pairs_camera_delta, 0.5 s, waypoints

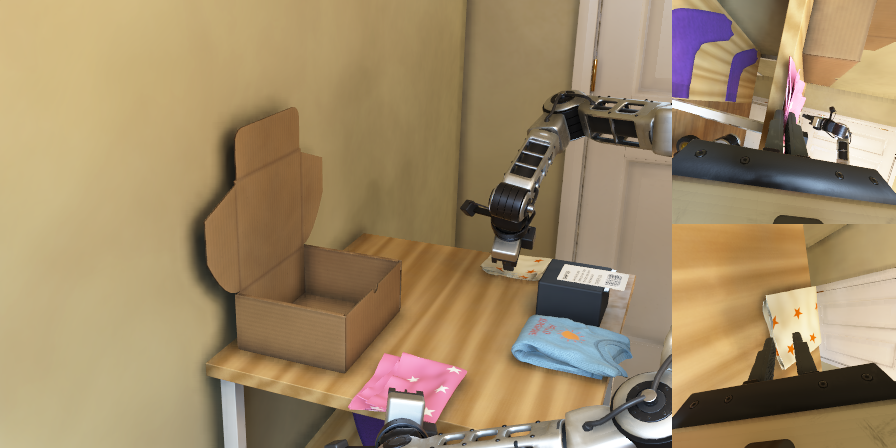R 346 68 1599, 19 51 84, 32 -84 44, 25. L 91 269 1155, 5 -8 100, 11 -99 -9, 4. Base. Camera 652, 0 -94 -34

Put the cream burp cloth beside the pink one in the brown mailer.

R: position x=+1 y=-27 z=-9 rotation rx=-8.6 ry=-3.2 rz=+5.0 grip=+10 | L: position x=+0 y=+0 z=+0 rotation rx=-0.1 ry=+0.0 rz=+0.0 grip=-4 | base forward=+0 left=+0 turn_left=+0.0
